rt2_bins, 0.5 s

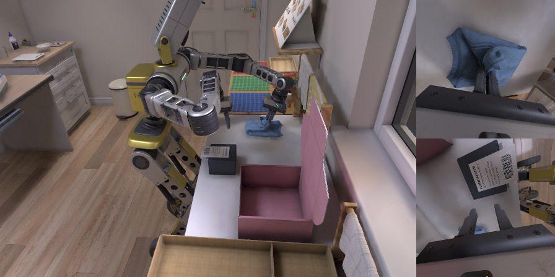R 290 -130 162, 17 -1 -98, -98 4 -17, 40. L 480 111 52, -32 0 -95, -95 0 32, 4. Base. Camera 442 -1194 810, -17 82 -55, 99 16 -6

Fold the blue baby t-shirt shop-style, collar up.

0 128 128 128 128 128 128 162 130 127 118 129 133 128 251 128 128 128
